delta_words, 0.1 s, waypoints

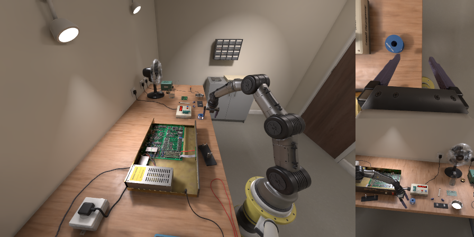R 258 522 814, 7 91 40, 98 0 -17, 80. Camera 576, 0 56 83, 100 0 0

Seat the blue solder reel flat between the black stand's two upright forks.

R left 10 up 10 away 10
